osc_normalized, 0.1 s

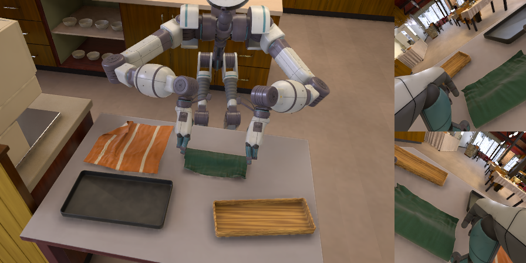R 828 -186 68, 0 1 -100, 98 -19 0, 41, tips 21 16 146, 22 100 148, 9 55 93. L 879 82 68, 0 0 -100, -98 19 0, 40, tips 21 -16 147, 22 -100 148, 9 -54 93. Base. Camera 1760 -144 997, -74 0 -67, -1 100 2

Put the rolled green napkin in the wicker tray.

[-0.009, 0.008, -0.048, 0.000, -0.001, 0.007, 0.30, 0.000, 0.000, 0.000, 0.000, 0.000, 0.000, 0.000, 0.000, 0.000, -0.016, -0.032, -0.048, 0.000, 0.000, 0.000, 0.32, 0.000, 0.000, 0.000, 0.000, 0.000, 0.000, 0.000, 0.000, 0.000, 0.000, 0.000, 0.000]
